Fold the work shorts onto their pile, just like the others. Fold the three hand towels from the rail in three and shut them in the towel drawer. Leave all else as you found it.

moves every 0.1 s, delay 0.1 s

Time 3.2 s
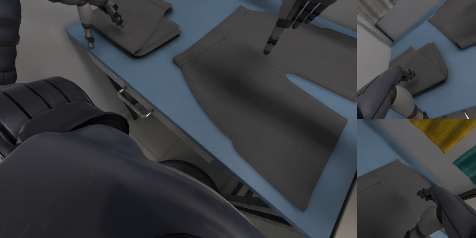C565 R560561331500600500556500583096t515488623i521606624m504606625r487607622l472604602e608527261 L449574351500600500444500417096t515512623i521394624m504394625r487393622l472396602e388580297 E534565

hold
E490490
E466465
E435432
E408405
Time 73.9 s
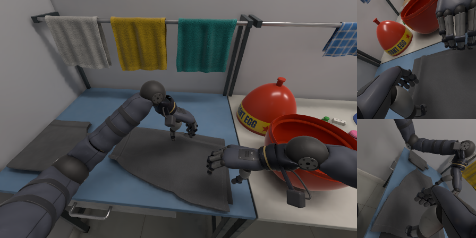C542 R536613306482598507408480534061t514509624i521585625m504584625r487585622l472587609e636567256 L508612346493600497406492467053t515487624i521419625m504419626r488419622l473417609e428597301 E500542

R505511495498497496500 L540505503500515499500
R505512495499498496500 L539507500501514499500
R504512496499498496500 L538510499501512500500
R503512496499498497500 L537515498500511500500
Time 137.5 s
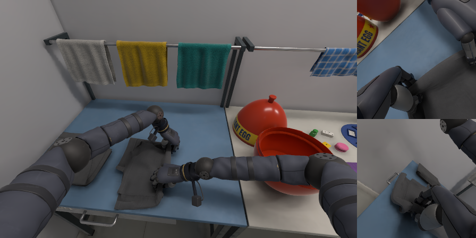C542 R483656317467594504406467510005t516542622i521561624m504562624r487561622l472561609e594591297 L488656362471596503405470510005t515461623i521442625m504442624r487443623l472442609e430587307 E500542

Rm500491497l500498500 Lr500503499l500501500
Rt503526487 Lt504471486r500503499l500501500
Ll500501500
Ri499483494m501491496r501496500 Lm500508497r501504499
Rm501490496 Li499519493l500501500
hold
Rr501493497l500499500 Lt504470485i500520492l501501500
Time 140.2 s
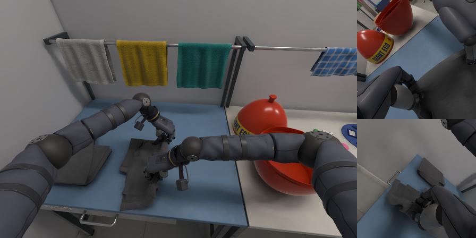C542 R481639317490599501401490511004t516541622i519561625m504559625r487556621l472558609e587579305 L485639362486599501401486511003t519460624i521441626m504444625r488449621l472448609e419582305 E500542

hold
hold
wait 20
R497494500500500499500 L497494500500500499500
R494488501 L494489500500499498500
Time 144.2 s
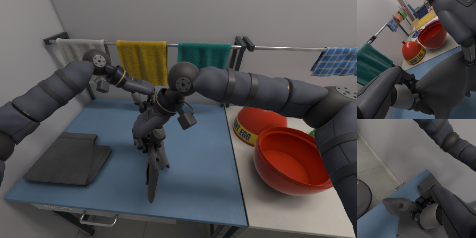C542 R483592316507600502402507480004t517541623i519561625m503558625r488555621l472557609e580551311 L474591360509600502403509478003t520460624i524441627m504444625r488448621l472449609e397567298 E500542

R518487498501488497500l501499500 L502487493501488496500
R519488498501488497500 L503488492501488497500
R520489499501488498500 L504490491502488497500
R521490499501488498500 L505491490502488497500
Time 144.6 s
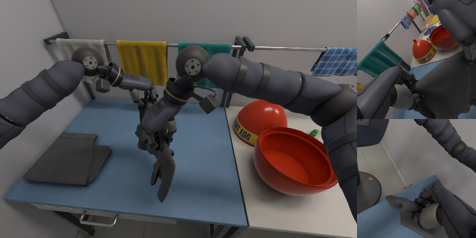C542 R493585316511599506409512460003t518541623i521561625m504558625r488555621l473556609e583549310 L475584356514599507410516459003t520460624i524441627m504444625r488448621l472449609e392566294 E500542

R523492499501488497500 L505492490502488496500
R523493499500489497500e510496496 L506493490502489496500
R520495499500490498500e509495496 L506496491501490497500
R518497500501491498500e509497496 L506497492501492498500
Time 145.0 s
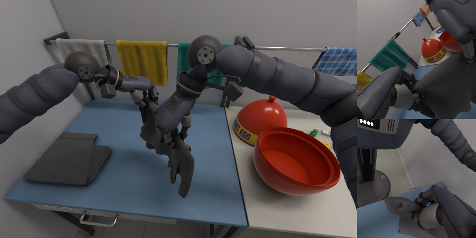C542 R502581315512599509418515445003t519542623i521561625m504558625r488555621l473556609e588549308 L477581352518598513419522445003t520460624i524441627m504444626r488448621l472449609e387565290 E500542

R515498500501493498500e505501498 L505498494501493499500
R511498500500495499500e505501498 L504499495500495499500
R506500500 L502499497500498499500
R502500500500499499500
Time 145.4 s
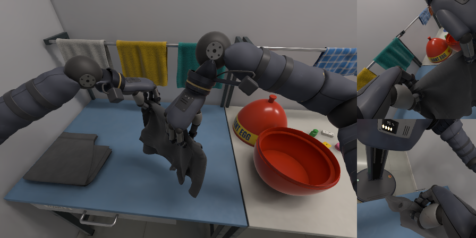C542 R508581316513599511424517437003t519542623i521561625m504558625r488555621l473556609e591548307 L479581350519597515425524438003t520460624i524441627m504444626r488448621l472449609e386564289 E500542

hold
hold
hold
hold
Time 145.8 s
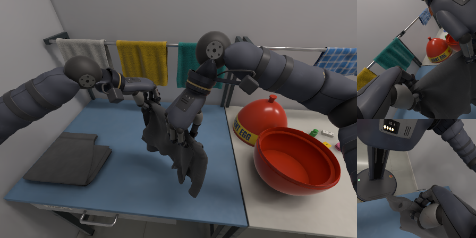C542 R509581316514598511425518437003t519542623i521561625m504558625r488555621l473556609e591548307 L479581350519597515425524438003t520460624i524441627m504444626r488448621l472449609e387564289 E500542

hold
hold
hold
hold
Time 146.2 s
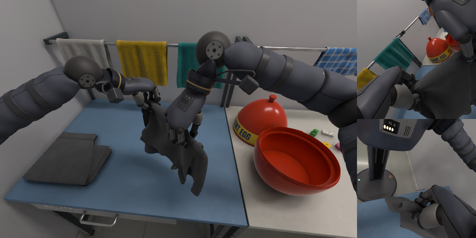C542 R508581316514598511424518437003t519542623i521561625m504558625r488555621l473556609e591548307 L479581350519597515425524438003t520460624i524441627m504444626r488448621l472449609e386564289 E500542

hold
hold
hold
hold
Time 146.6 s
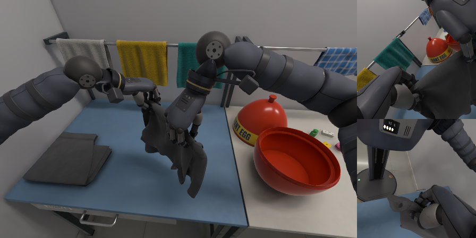C542 R508581316514598511424518437003t519542623i521561625m504558625r488555621l473556609e591548307 L479581350519597515425524438003t520460624i524441627m504444626r488448621l472449609e386564289 E500542

hold
hold
hold
hold
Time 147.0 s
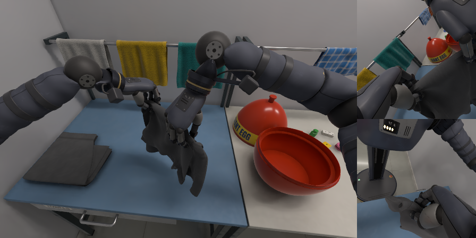C542 R508581316514598511424518437003t519542623i521561625m504558625r488555621l473556609e591548307 L479581350519597515425524438003t520460624i524441627m504444626r488448621l472449609e386564289 E500542

hold
hold
hold
hold
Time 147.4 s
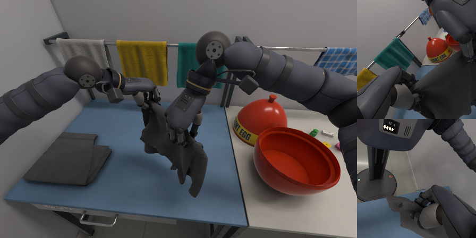C542 R508581316514598511424518437003t519542623i521561625m504558625r488555621l473556609e591548307 L480581350519597515425524438003t520460624i524441627m504444626r488448621l472449609e386564289 E500542

hold
hold
hold
hold
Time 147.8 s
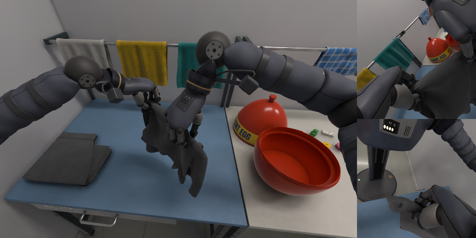C542 R508581316514598511424518437003t519542623i521561625m504558625r488555621l473556609e591548307 L479581350519597515425524438003t520460624i524441627m504444626r488448621l472449609e386564289 E500542

hold
hold
hold
hold
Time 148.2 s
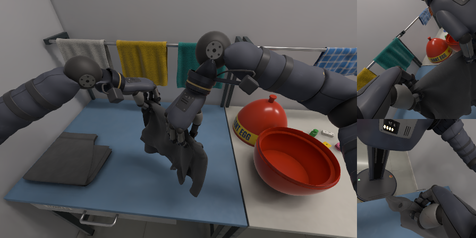C542 R508581316514598511424518437003t519542623i521561625m504558625r488555621l473556609e591548307 L479581350519597515425524438003t520460624i524441627m504444626r488448621l472449609e386564289 E500542

hold
hold
hold
hold
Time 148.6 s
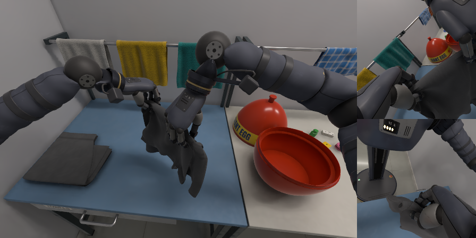C542 R508581316514598511424518437003t519542623i521561625m504558625r488555621l473556609e591548307 L479581350519597515425524438003t520460624i524441627m504444626r488448621l472449609e386564289 E500542

Le504511502
Le509523504
L500500500e513529505
Le514530504
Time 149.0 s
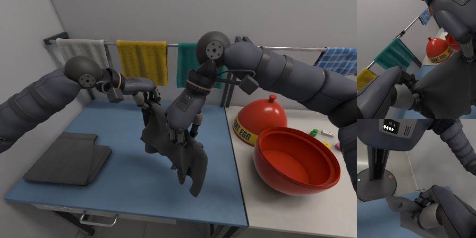C542 R508581316514598511424518437003t519542623i521561625m504558625r488555621l473556609e591548307 L480581350519597515425524438003t520460624i524441627m504444626r488448621l472449609e388569290 E500542

Le516530504
Le520530505
Le523530505
Le525529504
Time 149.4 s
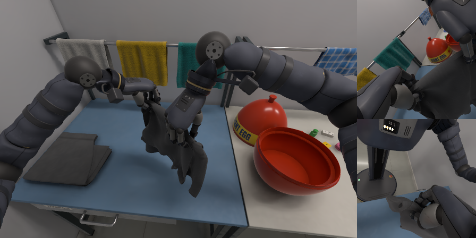C542 R508581316514598511424518437003t519542623i521561625m504558625r488555621l473556609e591548307 L480581350519597515425524438003t520460624i524441627m504444626r488448621l472449609e395583292 E500542

Le527528504
Le525523503
L500500500
hold
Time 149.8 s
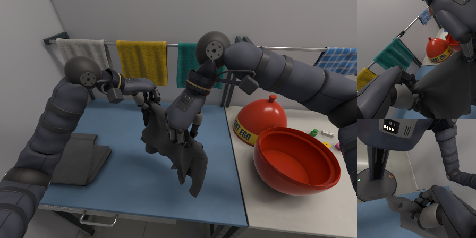C542 R508581316514598511424518437003t519542623i521561625m504558625r488555621l473556609e591548307 L479581350519597515425525438003t520460624i524441627m504444626r488448621l472449609e407595293 E500542

hold
L500499499500499500500
hold
hold
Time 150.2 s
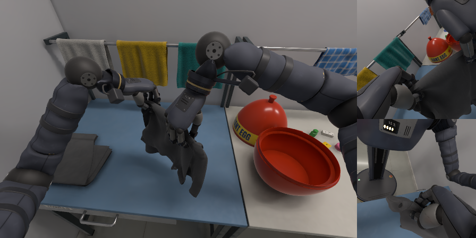C542 R508581316514598511424518437003t519542623i521561625m504558625r488555621l473556609e591548307 L479581350519597515426524438003t520460624i524441627m504444626r488448621l472449609e407595293 E500542

hold
hold
B500500504
B500500513
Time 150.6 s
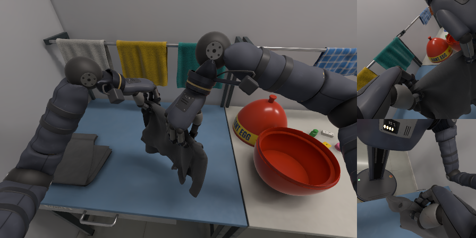C542 R508581316514598511424518437003t519542623i521561625m504558625r488555621l473556609e591548307 L479581350519597515426524437003t520460624i524441627m504444626r488448621l472449609e407595293 E500542

B500500525
R498499499 L498499500 B500500535
B500500545
L498499499 B500500553
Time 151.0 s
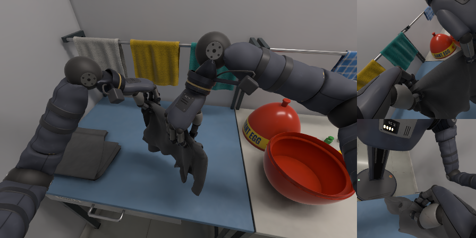C542 R508581316514598511424517437003t519541623i521561625m504558625r488555621l473556609e592548306 L479581350519597515426524437003t520460624i524441627m504444625r488448621l472449609e408595295 E500542

R499500499 B500500561
L499500499 B500500567
B500500572
B500500575
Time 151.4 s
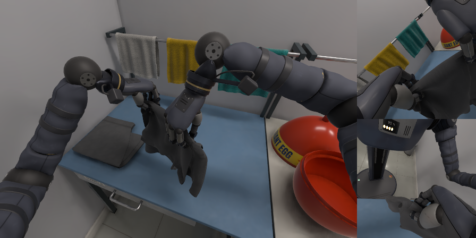C542 R508581316514598511424517437003t519542623i521561625m504558625r488555621l473556609e593548305 L479581350519597515426524437003t520460624i524441627m504444625r488448621l472449609e409595296 E500542

Rm501491496 L499499499 B501500577
R500499499 B501500578
R500499500 B500500577
B500500574
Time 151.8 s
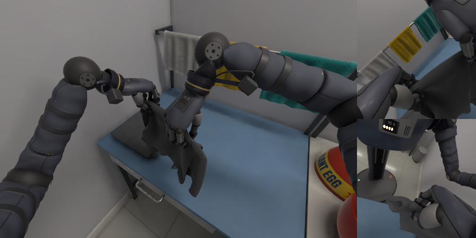C542 R508581316514598511424517437003t520542623i521561625m504558625r488555621l473556609e593548304 L479581350519597515426524437003t520460624i524441627m504444625r488448621l472449609e409595296 E500542

B500500570
B500500565
L501499500 B500500558
B501500549
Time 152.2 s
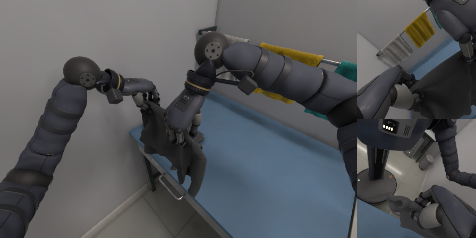C542 R508581316514598511424518437003t520542623i521561625m504558625r488555621l473556609e593548305 L479581350519597515426524437003t519460624i524441627m504444625r488448621l472449609e409596295 E500542

B501500540
B500500531
R502499499 L502499500 B500500521
B500500510
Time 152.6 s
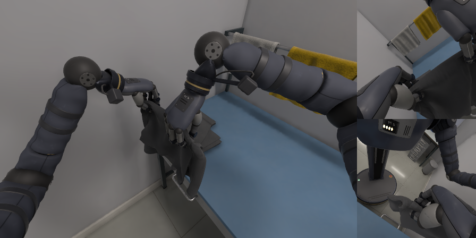C542 R508581316514598511424518437003t520542623i521561625m504558625r488555621l473556609e591548306 L479581350519597515426524437003t519460624i524441627m504444625r488448621l472449609e408595294 E500542

B506500500
R502500500 B518500493
B533499489
B545499487
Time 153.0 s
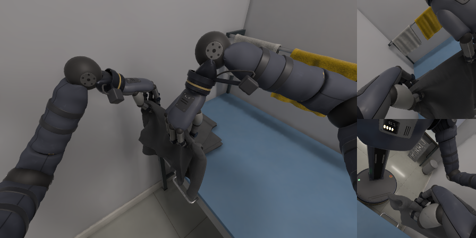C541 R508580316514598512424518437003t520542623i521561625m504558625r488555621l473556609e590548308 L479580350519597516426525438003t519460624i524441627m504444625r488448621l472449609e407596293 E500542

B553499487
L500501503 B555499486
B552499485
B544500487
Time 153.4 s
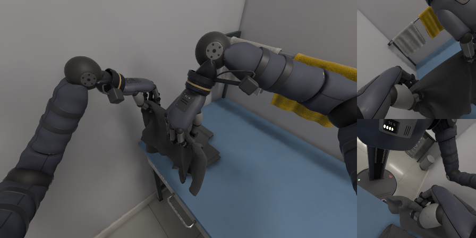C542 R508581316514598511424517437003t520542623i521561625m504558625r488555621l473556609e591548306 L479581350519597515426524437003t520460624i524441627m504444625r488448621l472449609e407595293 E500542

B531500491
B516500494
L499497495501500500500
hold
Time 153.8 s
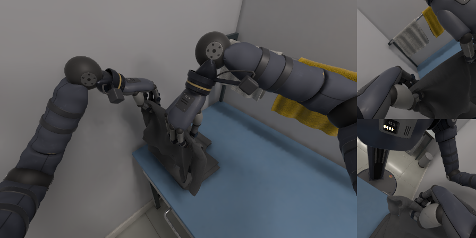C542 R508581315514599510424517437003t520542623i521561625m504558625r488555621l473556609e591548305 L479581350519597515426524437003t520460624i524441627m504444625r488448621l472449609e407595292 E500542

hold
hold
hold
hold
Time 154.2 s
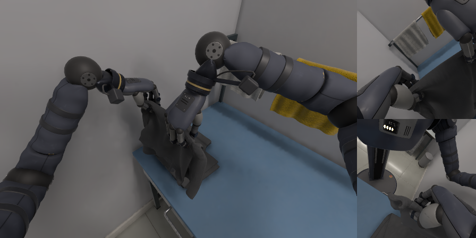C542 R508581316514598511424518437003t520542623i521561625m504558625r488555621l473556609e591548308 L479581350519597516426524438003t520460624i524441627m504444625r488448621l472449609e407595294 E500542

hold
R500499498
hold
hold
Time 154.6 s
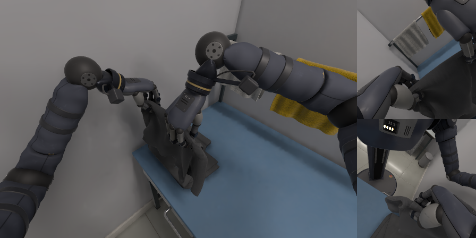C542 R508581316514598511424518437003t520542623i521561625m504558625r488555621l473556609e591548307 L479581350519597516426524438003t520460624i524441627m504444625r488448621l472449609e407595294 E500542

hold
hold
hold
hold
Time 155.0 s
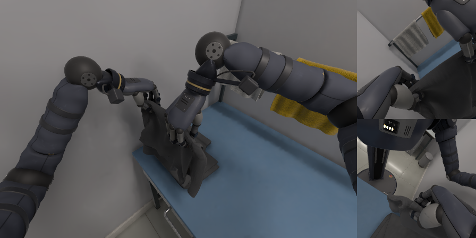C542 R508581316514598511424518437003t520542623i521561625m504558625r488555621l473556609e591548307 L479581350519597516426524438003t520460624i524441627m504444625r488448621l472449609e407595293 E500542

L500500500
hold
hold
hold
